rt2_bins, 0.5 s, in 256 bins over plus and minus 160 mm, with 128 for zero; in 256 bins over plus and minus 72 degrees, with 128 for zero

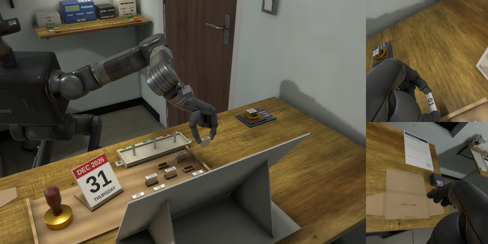R 436 20 1143, 0 0 -100, 100 0 0, 96, tips 15 -12 123, 21 106 124, 4 106 125, -13 107 122, -28 104 102. L 373 695 933, 23 13 -97, 51 -86 1, 16, tips 15 -24 124, 16 -65 126, 7 -45 63, -10 -42 57, -22 -41 51. Base. Camera 1170 647 1475, -85 -2 -52, -2 100 0

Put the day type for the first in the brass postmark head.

0 128 128 128 128 128 128 0 128 128 128 128 128 128 128 128 128 128 128 128 128 128 128 50 184 130 128 128 128 253 128 128 128 128 128 128 128 128 128 127 127 127 128 128 128 128 128 128
